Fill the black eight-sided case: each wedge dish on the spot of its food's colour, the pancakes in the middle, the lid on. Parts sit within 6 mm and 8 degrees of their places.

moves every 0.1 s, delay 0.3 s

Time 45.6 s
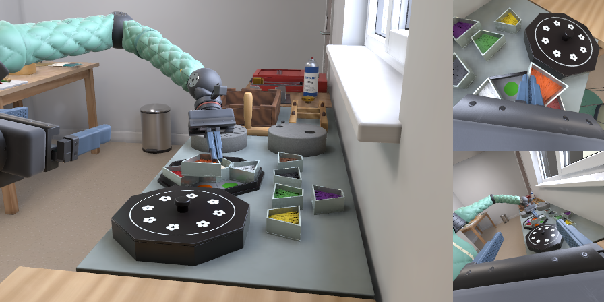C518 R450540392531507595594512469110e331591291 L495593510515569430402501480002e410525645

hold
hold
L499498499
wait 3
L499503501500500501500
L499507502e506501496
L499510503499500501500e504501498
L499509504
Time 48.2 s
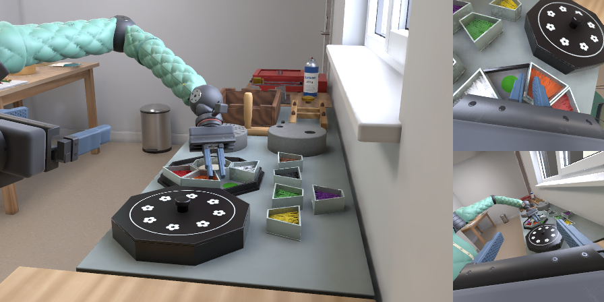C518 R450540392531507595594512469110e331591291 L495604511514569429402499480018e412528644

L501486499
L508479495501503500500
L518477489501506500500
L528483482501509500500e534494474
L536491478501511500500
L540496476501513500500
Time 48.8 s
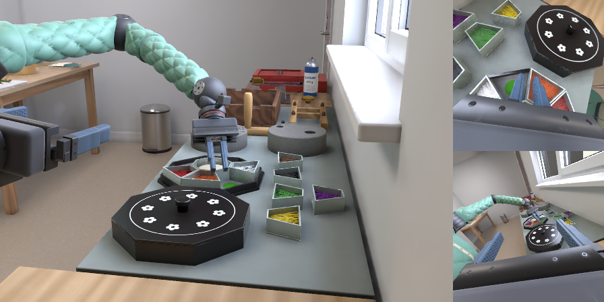C518 R450540392531507595594512469110e331591291 L499596509511570429401500485018e415526642

L540499476500513500500
L536501478500512499500e540507459
Re504502501 L532502481500510499500
L523503487501507499500
L515504492501505499500
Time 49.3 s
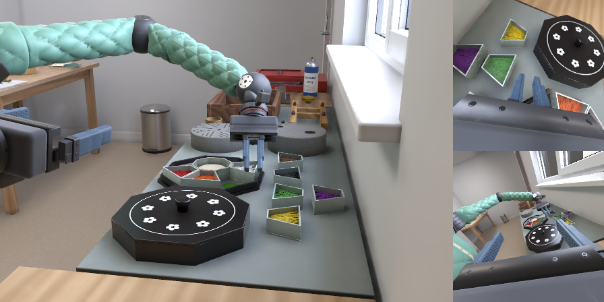C518 R450540392531507595594512469110e332592290 L520595497494571429400499508018e436527623

L506505497
hold
hold
hold
L500499501
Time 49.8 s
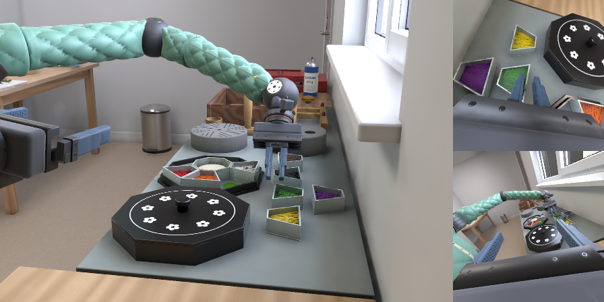C518 R450540391531507595594512469110e331591290 L527597492489571431401500516018e443528615

hold
L499503499
L498508497499501500500
L498513496
L499514497
L499512498
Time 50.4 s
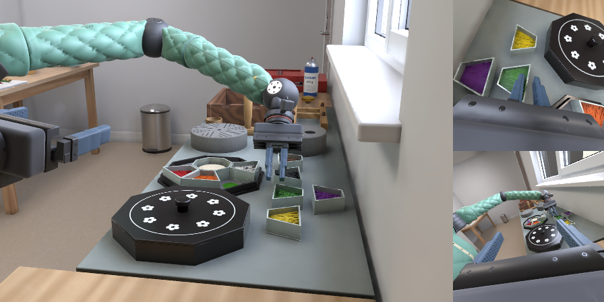C518 R450540391531507595594512469110e331591290 L527599492489571431401500516018e444530615

L499508500
hold
L499500501
hold
hold
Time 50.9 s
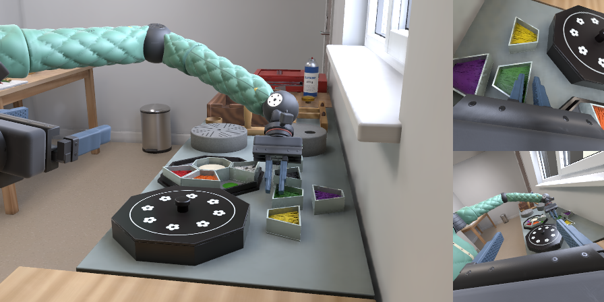C518 R450540391531507595594512469110e331591290 L527605490489571430401500516018e444533614

L499498500500500500482
hold
hold
L499499501
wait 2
L499498501
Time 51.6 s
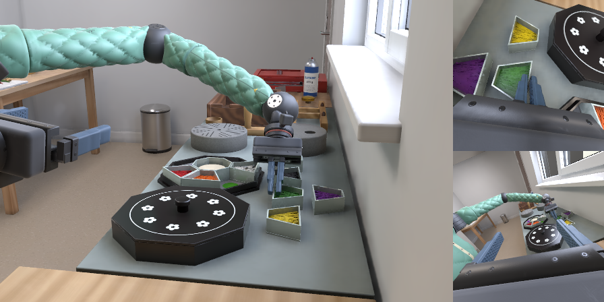C518 R450540391531507595594512469110e331591290 L527605490489571430401500516002e444533613

L499491501
L499482501500499500500
L498471501500494500500
L497464502500489500500
L497472503499485500500
L496485503499482500500e491483509
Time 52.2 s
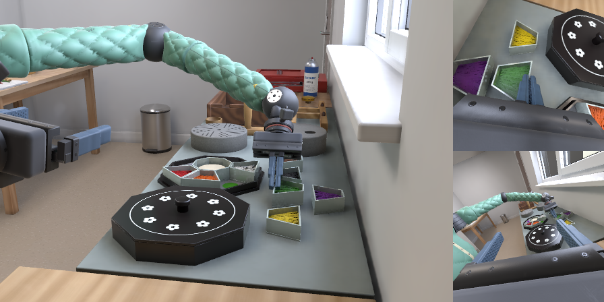C518 R450540391531507595594512469110e331591290 L527599490491571430401500513002e443530615

L496494504500481500500e492482507
L497496504500481499500
L496499504500481499500
L496498504500481500500
L496498505500481500500
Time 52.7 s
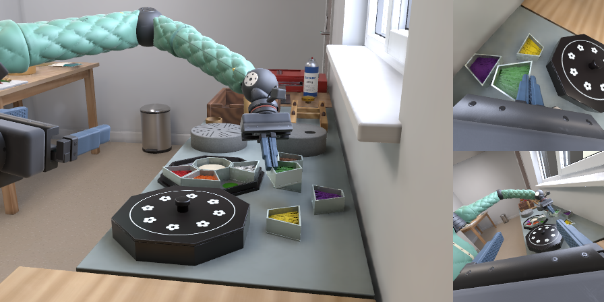C518 R450540391531507595594512469110e331591290 L525591492514571431402500480002e436519622

L495498505500481500500e499475495
L495498505500482500500e501479493
L495499504500483500500e502490495
L495499504501482500500e501510502
L495500505500481500500e501525506
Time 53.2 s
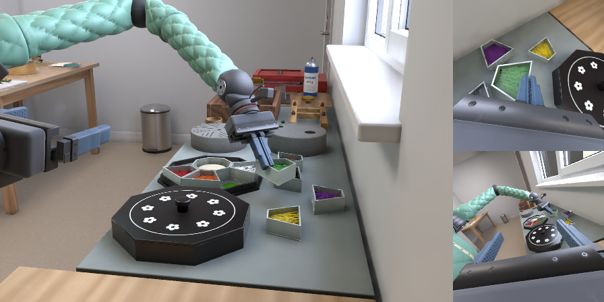C518 R450540391531507595594512469110e331591290 L523591494537571440415500448002e433504622

L496499507499480500500
L496498507500480500500
L495497506500480500500
L495498505500481499500
L494499506500481500500e509507492
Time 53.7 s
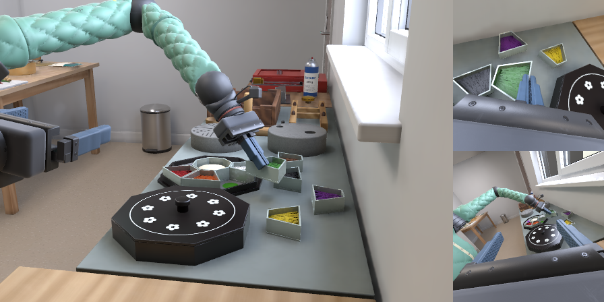C518 R450540392531507595594512469110e331591290 L521591497555571457438500421002e432512626

L494499507500480500500e510502490
L494498507500481500500
L493499506500481500500
L493498506500481500500
L493499507500481500500e514500484
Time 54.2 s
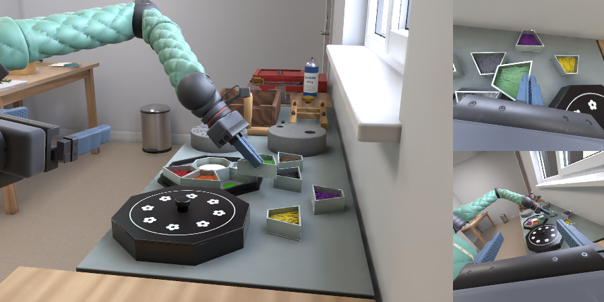C518 R450540391531507595594512469110e331591290 L518591500567571479470500404002e434516623

L493499507500480500500e515499483
L493499506500480500500e516500481
L492499507501481500500e515502482
L492498507501481500500e515499480
L492498507500481500500
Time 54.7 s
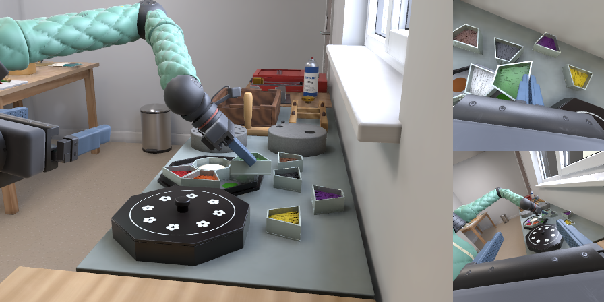C518 R450540391531507595594512469110e331591290 L515591503570571504506499400002e440516617

L491498506500480500500
L491499507500481500500
L492500506500483500500
L493501506501485500500e512498481
L494501504501489500500e510492483
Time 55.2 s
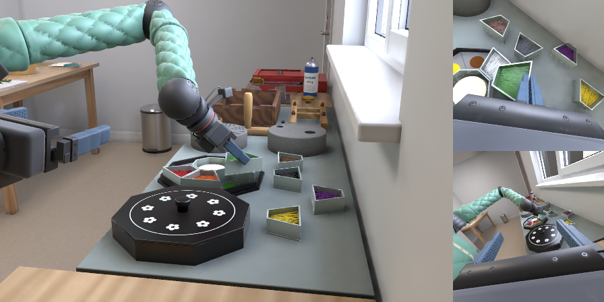C518 R450540391531507595594512469110e331591290 L511591506564571529541500409002e447516608

L496500502500494500500e506495490
Le503499495
hold
hold
hold
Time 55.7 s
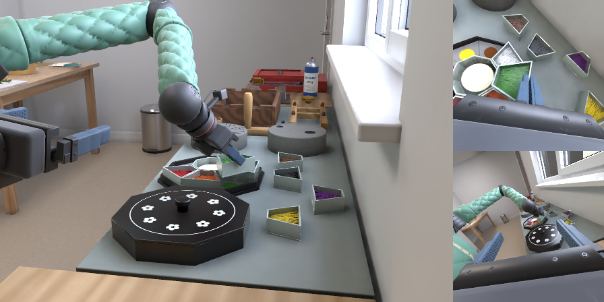C518 R450540391531507595594512469110e331591290 L509592508558571539556500417002e449514604

L500503502
L500508503
L498510505
L497509506
L497509505
L497510503
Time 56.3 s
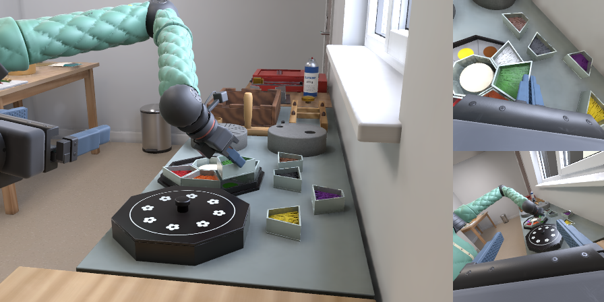C518 R450540391531507595594512469110e331591290 L509595509558571539556500417002e449515604

L498510502501500499500
L499509501
L500507500500500500500
L500505500
hold
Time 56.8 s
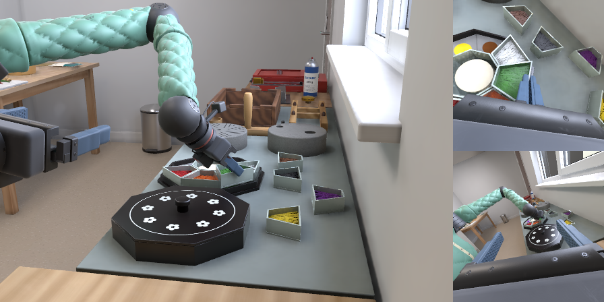C518 R450540391531507595594512469110e331591290 L508601510559570540556500417002e450519604

L499500501
hold
hold
L499499501500500500516
hold
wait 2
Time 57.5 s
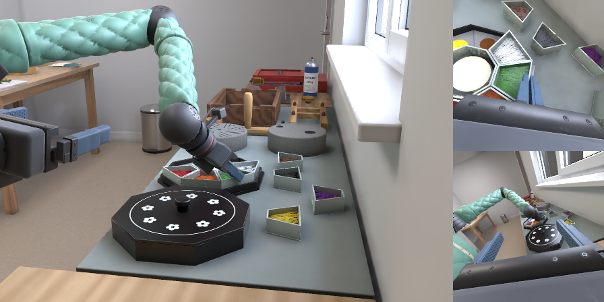C518 R450540391531507595594512469110e331591290 L508603510559571540556500417002e450520604

hold
hold
L500495501e502497497
L500489501e501494498
L506482496500501500500e502492496
L517478489500503500500e505491490
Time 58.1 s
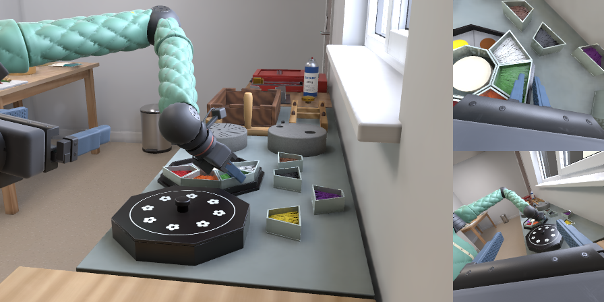C518 R450540391531507595594512469110e331591290 L508603510559571540556500417018e450519604

L531479482500506500500e509492482
L541487476500507499500e513496477
L544496474500508499500e515502474
L546498473500508499500e516504471
L546500473500508499500e516505469
